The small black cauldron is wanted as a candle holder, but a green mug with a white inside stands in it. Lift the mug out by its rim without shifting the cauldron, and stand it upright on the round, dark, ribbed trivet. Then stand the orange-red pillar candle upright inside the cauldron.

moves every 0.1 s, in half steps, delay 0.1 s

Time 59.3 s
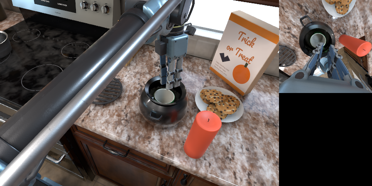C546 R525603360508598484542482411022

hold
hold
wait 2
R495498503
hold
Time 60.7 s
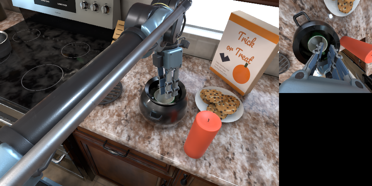C546 R526616360511597477543474414022

R504542491
R504532493
R501522496
R499514498
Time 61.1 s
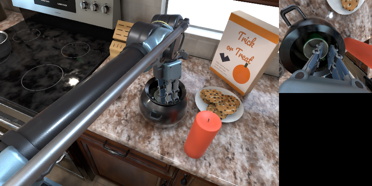C546 R527625358511597477543474414022

hold
hold
R498498501500500500478
hold
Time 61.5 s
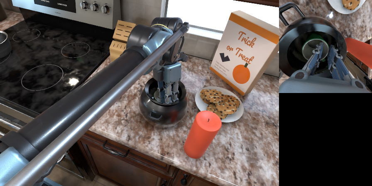C546 R527626358511597477543474414018

hold
hold
hold
hold
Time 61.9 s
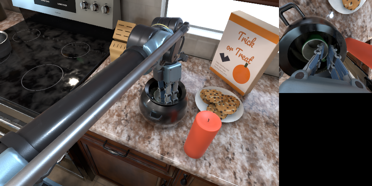C546 R527626358511597477544475414016

R498498501504500501500
R497496503509502504500
R497496505518502509500
R496494507524500510500
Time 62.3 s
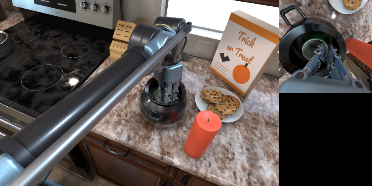C546 R526626358507598483544481412015

R498490508524500510500
R499484510518500509500
R503472511511500505500
R508464510
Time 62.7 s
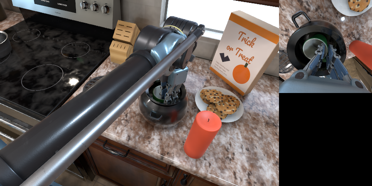C546 R527622360500600500544500410012

R508454508
R507448506
R504444501
R500440500
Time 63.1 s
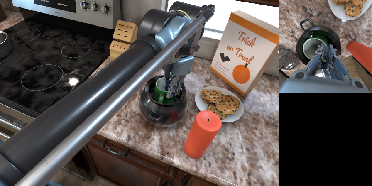C546 R529612361500600500544500410012

R498436501
R496430501
R493414502
R482404506
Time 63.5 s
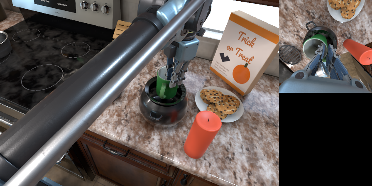C546 R529597361500600500544500410012

R452422517
R421450528
R402480537
R395500540
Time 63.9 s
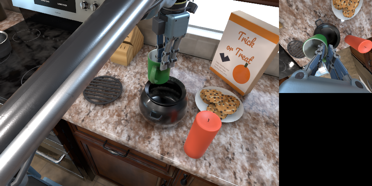C546 R518585365501600499544499410012

R395516540
R395524540
R398534538
R400542537
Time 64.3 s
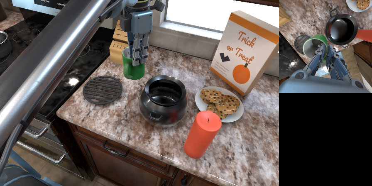C546 R493590375501600499544499410012

R404550536
R409556535
R411558535
R413562534
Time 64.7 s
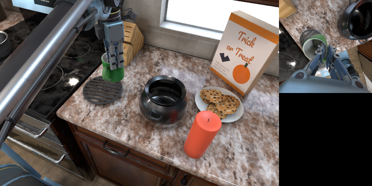C546 R476601381501600499544499410012

R429570528
R450576518
R472564512
R486544505501500502500
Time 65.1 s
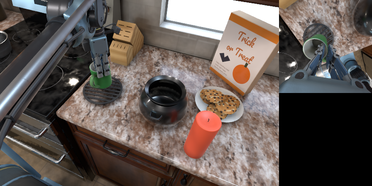C546 R463617386501600499544499410012

R496520501
hold
hold
hold
R498506501
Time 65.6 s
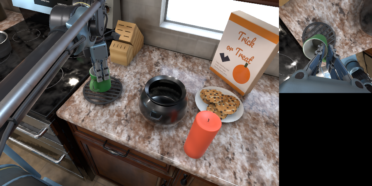C546 R463620386500600500544500410012

R498514501
R498514501
R498510501
R498508501
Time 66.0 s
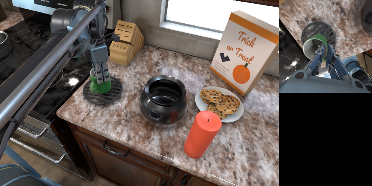C546 R463623386500600500544500410012

R498506501
hold
hold
R498498501
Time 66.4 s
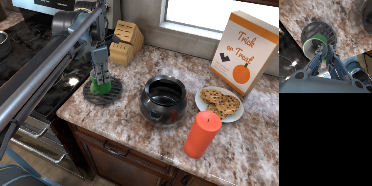C546 R463624386499600500544500410012

hold
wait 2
R498500501500500500511
hold
hold
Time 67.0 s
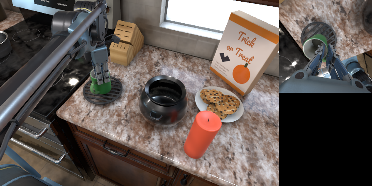C546 R463624386500600500544500410014

hold
R498492500
R498478500
R500456500
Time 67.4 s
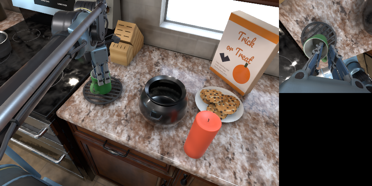C546 R463622386500600500544500410023

R503428497
R516412485
R543422468
R568444451500500498540
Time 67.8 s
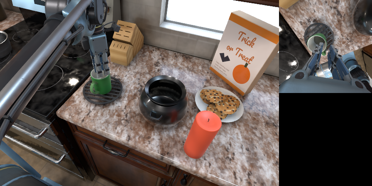C546 R466607384500600500544500410023

R581466440500500498540
R586482435500500500540
R591488434500500500540
R591488434499500498532
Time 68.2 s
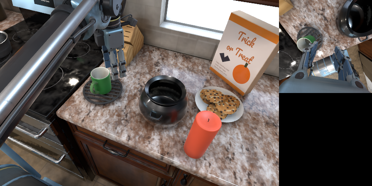C546 R481601373499600500544501410064

R591488434
R590488436
R591488434
R589488434
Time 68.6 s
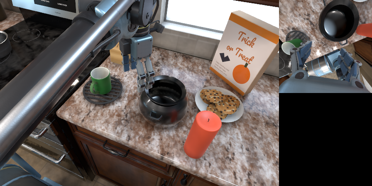C546 R503598357499600500545501410096

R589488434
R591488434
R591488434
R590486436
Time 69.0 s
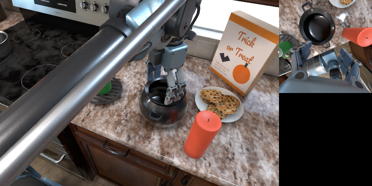C546 R522596343499600501545501410096

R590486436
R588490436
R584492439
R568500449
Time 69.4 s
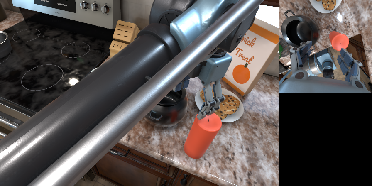C546 R539593331499600501545501410096

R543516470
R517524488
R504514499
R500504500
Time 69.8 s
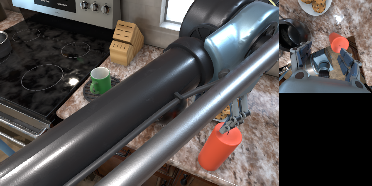C546 R549596323500600501545501410096

hold
hold
R508500492
R519504480
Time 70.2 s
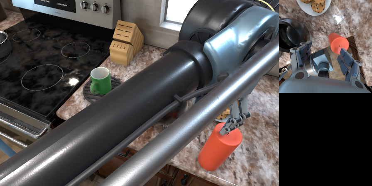C546 R550597322500600500545500410096

R534510465
R542514457498500500500
R536524464
R520534478
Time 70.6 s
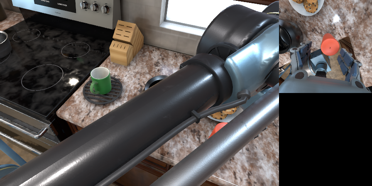C546 R558600314500600500545500410096

R506540491
R500540498
R500534502
R498526501
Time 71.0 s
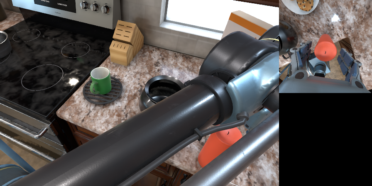C546 R559609313500600500545500410096

R498514501
hold
hold
R498496501500500500460
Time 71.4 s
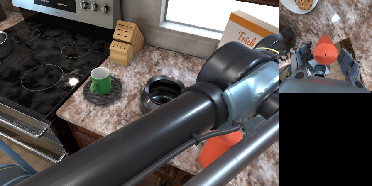C546 R559611313500600500545500410096

R498498501500500500460
R498498501500500500462
hold
hold
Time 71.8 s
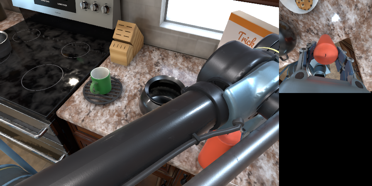C546 R559611313500600500545500410070

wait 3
R498482501
R498460501
R495430503
R495406505
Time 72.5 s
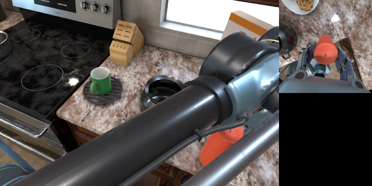C546 R559604313500600500545500410070

R489392510
R483392516
R479396526
R472402536
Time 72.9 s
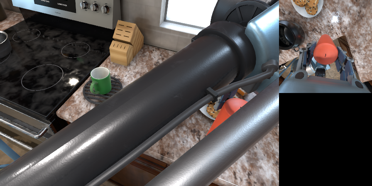C546 R557581316500600500545500410070

R460420554
R448442569
R442468582
R437486587
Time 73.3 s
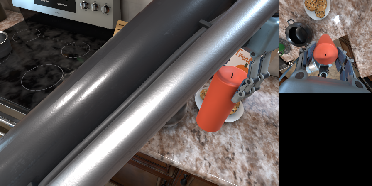C546 R547569330500600499545499410070

R436496591
R436496591
R436496589
R434496589
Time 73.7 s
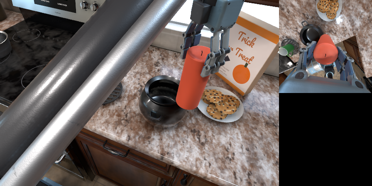C546 R535569349501600499545499410070

R440498584
R446502575
R465514549
R482522524
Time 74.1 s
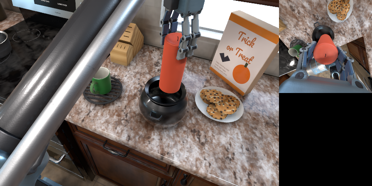C546 R525569363500600499545499411070

R494514507
hold
hold
R498512501
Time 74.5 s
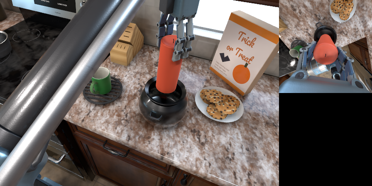C546 R524573365500600499545500410070

R498534501
R498558501
R498574501
R498586501
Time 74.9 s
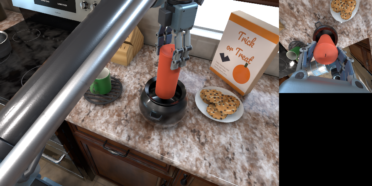C546 R524585365500600499545499410070

R500586502
R500580502502500500500
R498570501
R498550500
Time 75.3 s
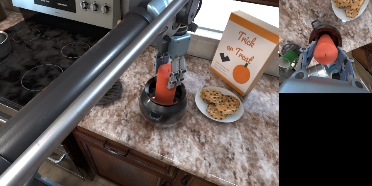C546 R524602365500600500545501410070

R498532501
R498516501
R498508501
hold
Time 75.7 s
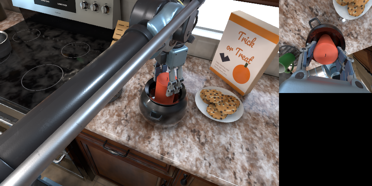C546 R524609364500600500545500410070

hold
R498494501
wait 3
R498498500500500500525
hold
hold
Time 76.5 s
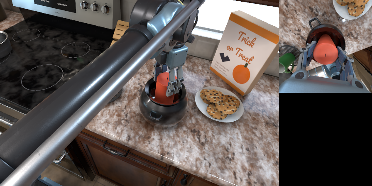C546 R524609364500600500545500410072

hold
hold
R498490501
R497476503
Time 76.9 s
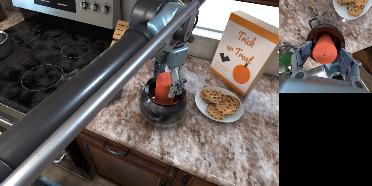C546 R524609364500600500545501410095

R498450501
R496426499
R487414486
R476414471
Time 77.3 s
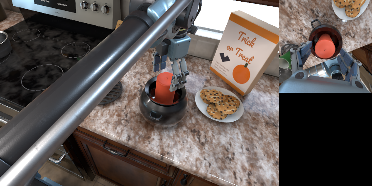C546 R524597364500600500545500410095

R461432449
R449454432
R445470424
R449478432
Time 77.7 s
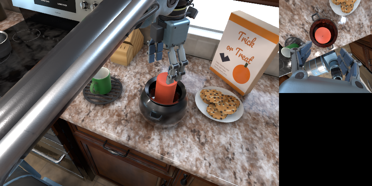C546 R515584352500600501545501410095

R459484449
R471490466
R485494484
R493498494
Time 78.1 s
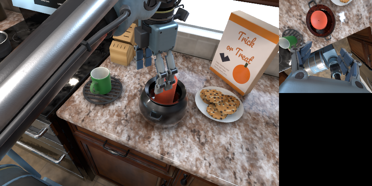C546 R508582343500600501545501410095

hold
hold
hold
R498498501
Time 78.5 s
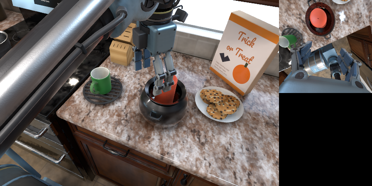C546 R508581342500600501545501410095

hold
hold
hold
hold
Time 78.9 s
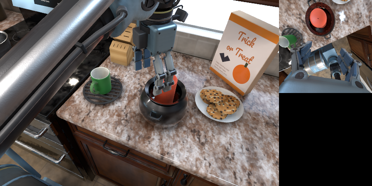C546 R508581342500600500545501410095

done
